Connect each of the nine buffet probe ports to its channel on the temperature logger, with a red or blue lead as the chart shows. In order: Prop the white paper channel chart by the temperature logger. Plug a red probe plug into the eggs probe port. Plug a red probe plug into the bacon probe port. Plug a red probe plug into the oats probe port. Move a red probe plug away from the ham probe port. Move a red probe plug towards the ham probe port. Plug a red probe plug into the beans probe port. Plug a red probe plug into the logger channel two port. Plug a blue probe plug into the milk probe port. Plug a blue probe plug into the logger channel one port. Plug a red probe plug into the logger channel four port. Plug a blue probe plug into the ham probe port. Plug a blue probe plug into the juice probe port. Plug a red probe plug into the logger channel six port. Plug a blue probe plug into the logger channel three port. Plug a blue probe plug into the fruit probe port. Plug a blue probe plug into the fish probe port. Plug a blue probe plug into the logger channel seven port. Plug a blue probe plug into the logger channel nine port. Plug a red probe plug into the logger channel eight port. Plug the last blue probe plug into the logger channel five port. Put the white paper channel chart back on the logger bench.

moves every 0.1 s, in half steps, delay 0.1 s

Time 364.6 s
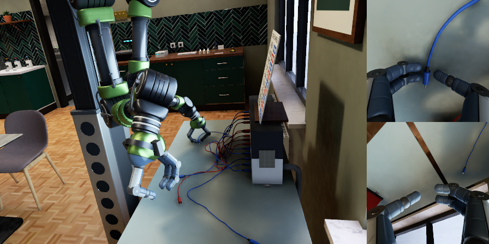C521 R474590376513599492564498577025t500478629i512520631m488520630e436565463 L501670601496599488600505508019t500518627i512482630m488482630e439562555

Lt500499503i500504501m500505500
Lt500499503m500505500
Lt500499503i500503501m500505500
Lt500499504i500503502m500502500
Lt500505504i500503502m500499500
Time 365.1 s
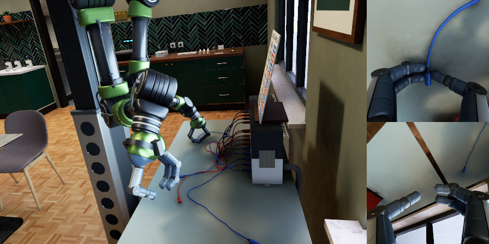C521 R474590376513599492564498577025t500478629i512520631m488520630e436565462 L501670601495599488599506508009t500513626i512487629m488488631e439562556

Li500503502
Lt500501502i500500501m500503499
Lt500495499i500503499m500508496
Lt500490496i500507497m500511494
Lt500489495i500508497m500511494
